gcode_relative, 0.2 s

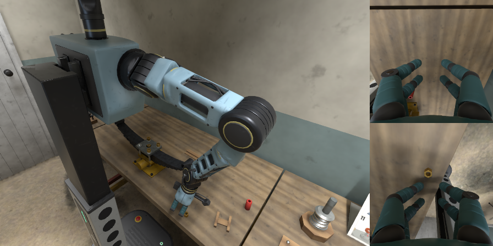R 103 -312 56, -7 24 -97, -96 -28 0, 28, tips 19 -22 131, 19 22 131, -19 22 131, -19 -22 131. L 367 425 158, 0 -1 -100, 100 -1 0, 36, tips 19 26 131, 19 -26 131, -19 -26 131, -19 25 131. Base. Camera -245 -627 740, 64 56 -52, 66 -75 2

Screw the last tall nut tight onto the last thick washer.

T1 G91 G1 X-0.6 Y0.0 Z-0.8 A0.0 B0.0 C0.0 S28.0
T2 G91 G1 X-0.4 Y0.1 Z0.1
